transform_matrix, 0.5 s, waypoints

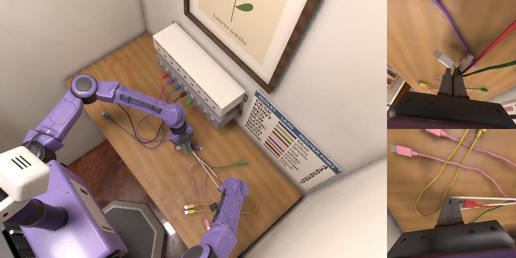R 552 -231 60, 11 6 -99, -17 98 4, 4. L 535 30 63, -5 -46 -89, 99 -10 -1, 7. Base. Camera 290 -303 1220, 26 31 -91, 78 -63 1
right matrix: -0.978 -0.175 0.109 0.552 -0.169 0.984 0.060 -0.231 -0.118 0.040 -0.992 0.060; gripper: 0.004
left matrix: 0.087 0.995 -0.052 0.535 0.882 -0.101 -0.460 0.030 -0.463 -0.006 -0.886 0.063; gripper: 0.007
base: 0.000 0.000 0.000

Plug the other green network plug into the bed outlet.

right matrix: -0.977 -0.184 0.105 0.551 -0.184 0.983 0.017 -0.243 -0.106 -0.003 -0.994 0.057; gripper: 0.000
left matrix: 0.069 0.997 -0.042 0.539 0.902 -0.081 -0.423 0.041 -0.425 -0.009 -0.905 0.060; gripper: 0.000
